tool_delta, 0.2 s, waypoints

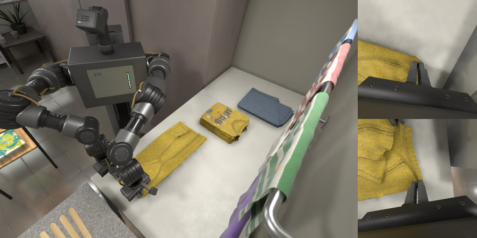R -253 813 420, 18 98 -8, -64 5 -77, 6. L -135 814 333, 4 100 3, -64 5 -76, 6. Base. Camera 1649, 3 72 70, 100 -4 0

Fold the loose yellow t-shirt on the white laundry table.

R499497504500500500501 L500497504500500500501 B500500499
